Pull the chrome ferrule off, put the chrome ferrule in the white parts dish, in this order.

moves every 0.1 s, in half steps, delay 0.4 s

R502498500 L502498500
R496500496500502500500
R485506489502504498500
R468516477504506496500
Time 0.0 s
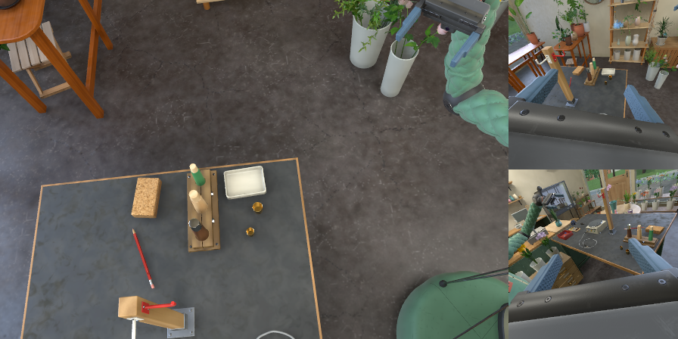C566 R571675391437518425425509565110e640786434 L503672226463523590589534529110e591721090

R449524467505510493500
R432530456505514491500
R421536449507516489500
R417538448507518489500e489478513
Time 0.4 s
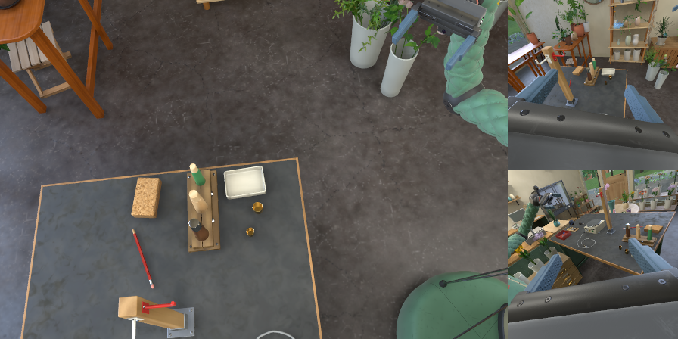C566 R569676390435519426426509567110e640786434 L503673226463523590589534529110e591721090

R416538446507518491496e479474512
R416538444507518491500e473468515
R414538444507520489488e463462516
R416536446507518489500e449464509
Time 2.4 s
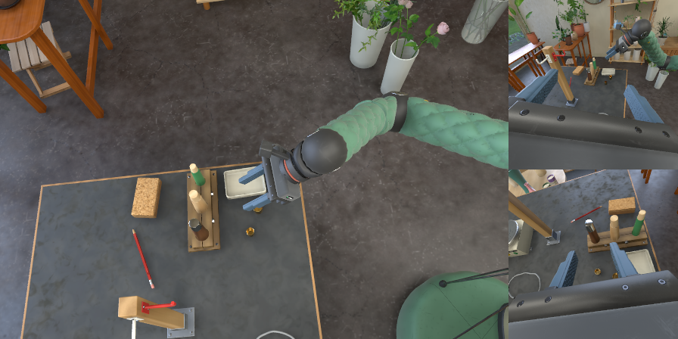C566 R475721333423562486485504599054e582769414 L503673226463523590590534529110e591721090

R465526493
R482512498
R494502501
hold
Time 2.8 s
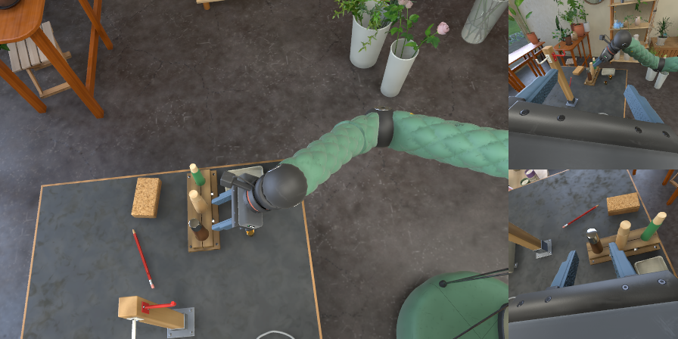C566 R458731326427568497496500600051e571767401 L503673226463523590590534529110e591721090

hold
hold
hold
hold
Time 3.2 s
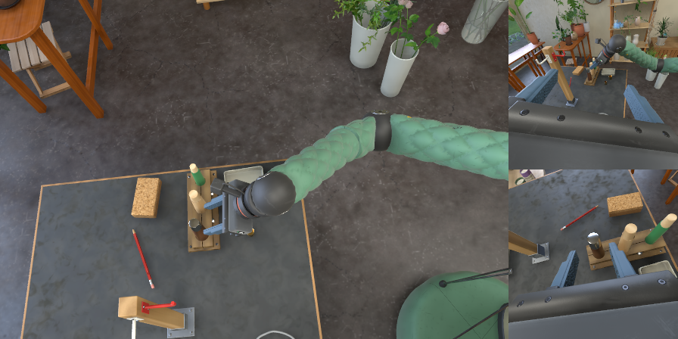C566 R455734325427568498497500600051e569768399 L503672226463523590589534529110e591721090

R505494506
R507494505
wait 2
R494504503
R486512501
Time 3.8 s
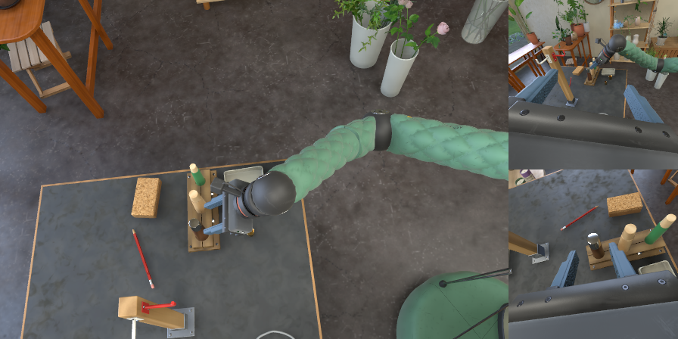C566 R455734325427568498497500600051e569768399 L503673226463523590590534529110e591721090

R478522500
R470528501
R466532501
R468530499
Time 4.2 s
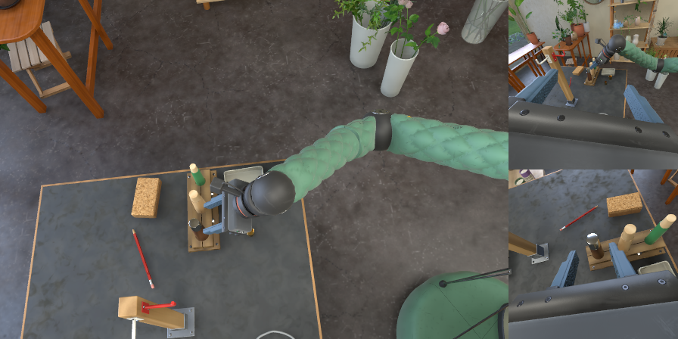C566 R453735325427568498497500600051e569768399 L503673226463523590590534529110e591721090

R476522500
R484514502
R494506501e494508482
hold
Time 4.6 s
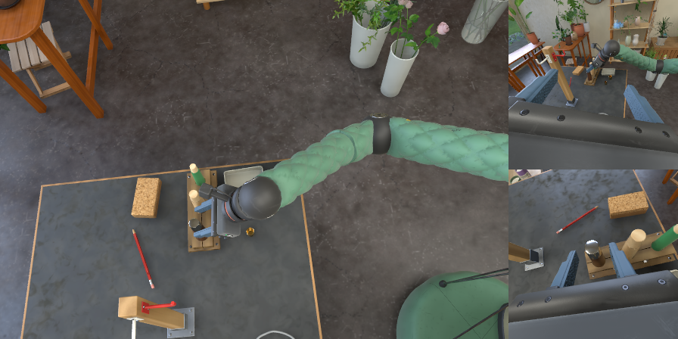C566 R446742325427568498497500600051e569769397 L503673226463523590590534529110e591721090

R502498502
R502498504500500500460
R502498504500500498460
R502496502498500500460
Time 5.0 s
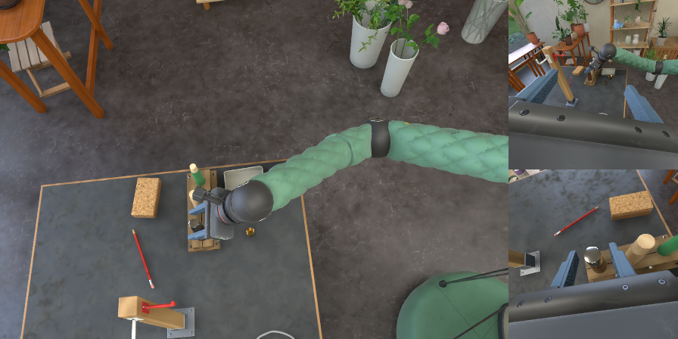C566 R443745325427568498497500600051e568771395 L503672226463523590590534529110e591721090

R502496502498500500460
R502498502500500500474
hold
hold
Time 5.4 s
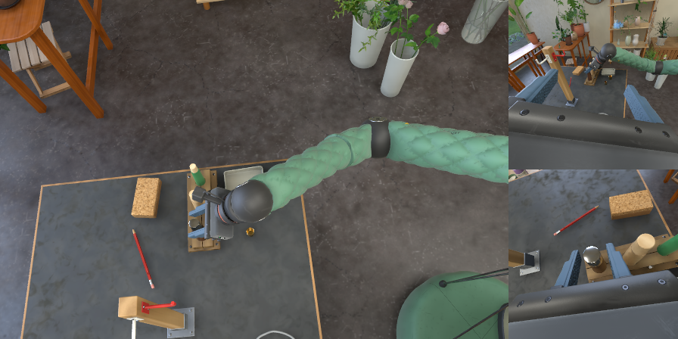C566 R443745325427568498497500600032e568771394 L503673226463523590590534529110e591721090

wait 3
R502490502
R502482502
R502468502
R502452502
R502440504
R502442502
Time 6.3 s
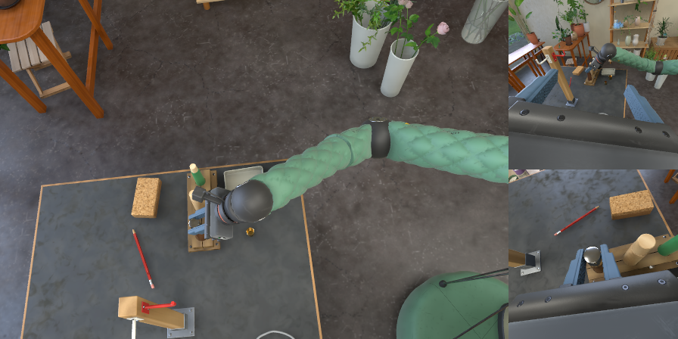C566 R443745325427568498497500600025e568771394 L503673226463523590590534529110e591721090

R502460502
R500476502
R500486502
hold
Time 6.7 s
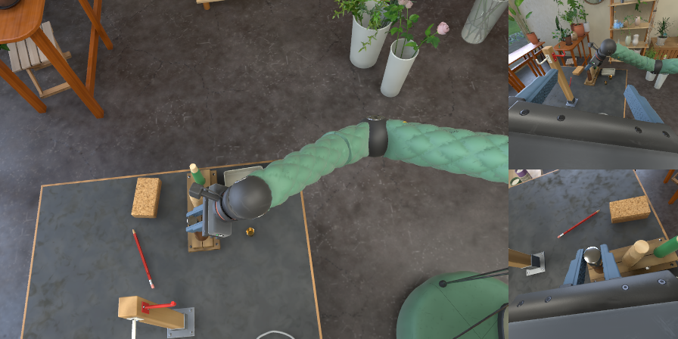C566 R443738325427569498497500600025e566767394 L503672226463523590590534529110e591721089

hold
R504496502
hold
hold
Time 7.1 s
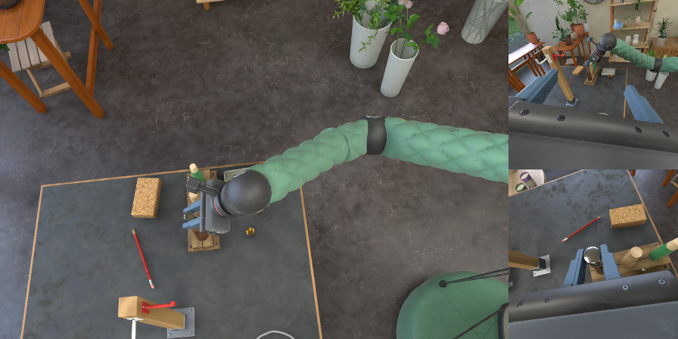C566 R443732325427568498497500600025e564764394 L503673226463523590590534529110e591721090

hold
R502498500
hold
hold
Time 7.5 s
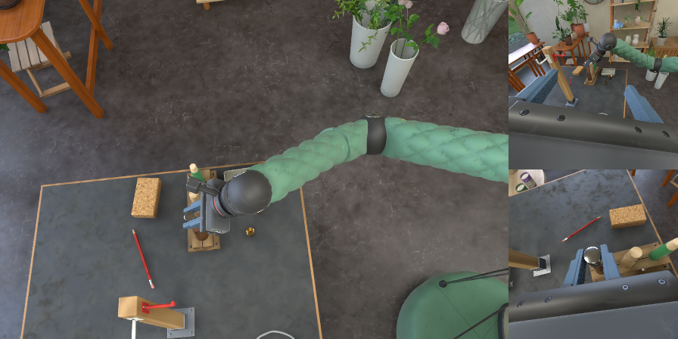C566 R443732325427568498497500600025e564764394 L503673226463523590590534529110e591721089

hold
R509494511
R518494522
R530494539
R537494553
R546498566
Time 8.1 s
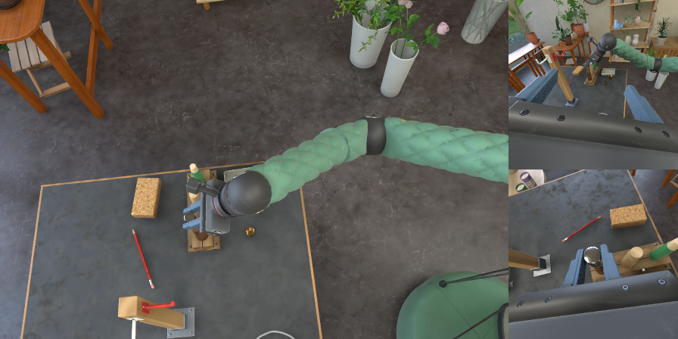C566 R443732325427568498497500600025e564764394 L503673226463523590590534529110e591721090

R555504575e549518550
R558514579
R556524579
R551538573
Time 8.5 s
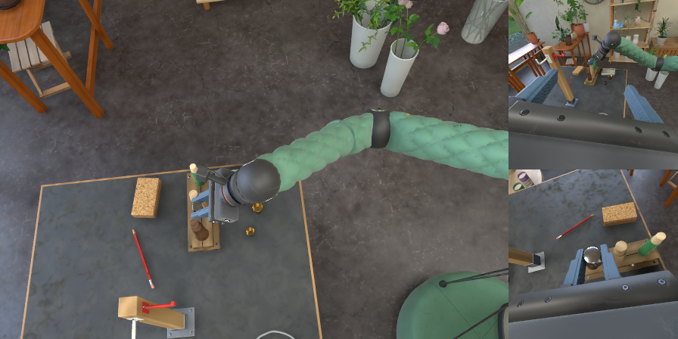C566 R450732334427568498497500600025e571765404 L503673226463523590590534529110e591721090

R548554566
R539566553
R532576541
R521572526
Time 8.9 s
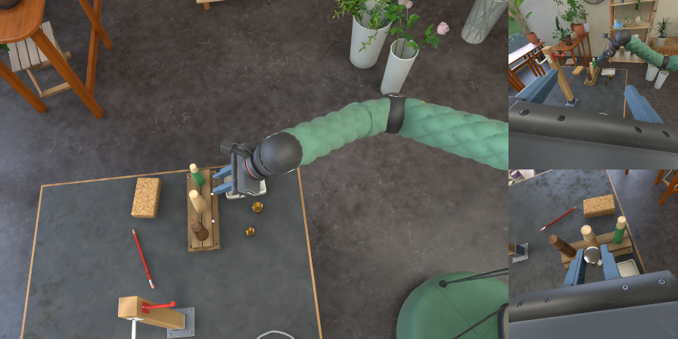C566 R460735349427568498497500600025e583769414 L503672226463523590589534529110e591721090

R511564515
R505546508
R502530504
R504514502
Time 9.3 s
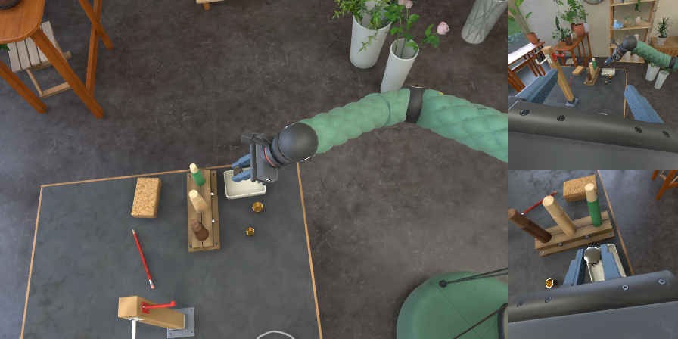C566 R469750360427568498497500600025e599774424 L503672226463523590589534529110e591721090

hold
hold
hold
hold
